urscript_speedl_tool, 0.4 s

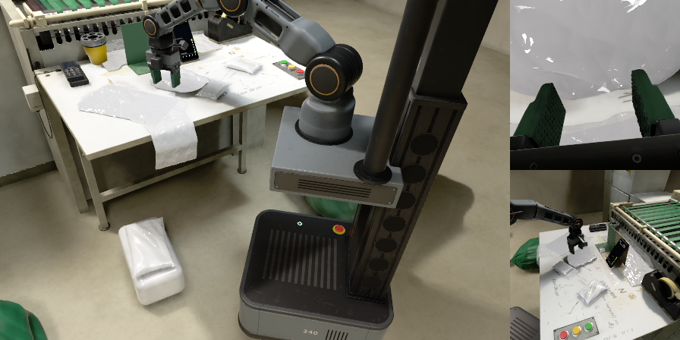R -276 608 1229, 4 100 -3, 91 -5 -41, 65. Camera 1376, 3 62 78, 100 -4 0

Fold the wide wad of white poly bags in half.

speedl(in_tool([-0.001, -0.001, 0.030, 0.00, -0.01, 0.07]), a=5)
rq_move(84)
